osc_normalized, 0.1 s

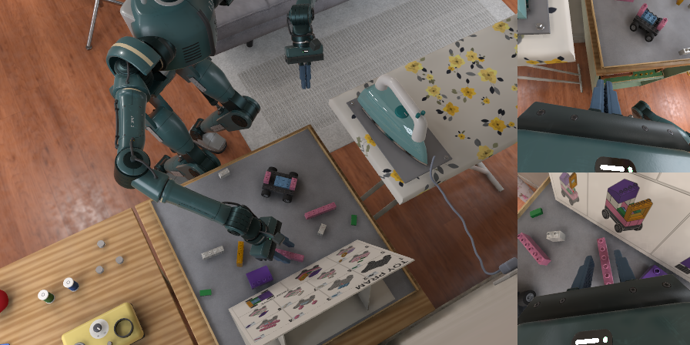R 658 -404 45, 64 18 -74, 27 -96 0, 38. L 453 72 129, 42 -50 -75, -77 -63 -1, 3. Base. Camera 779 -800 1391, -21 38 -90, 86 51 1

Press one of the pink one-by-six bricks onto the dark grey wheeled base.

[0.001, 0.000, -0.006, 0.000, 0.000, 0.000, 0.32, 0.000, 0.000, 0.000, 0.000, 0.000, 0.000, 0.88, 0.000, 0.000, 0.000]
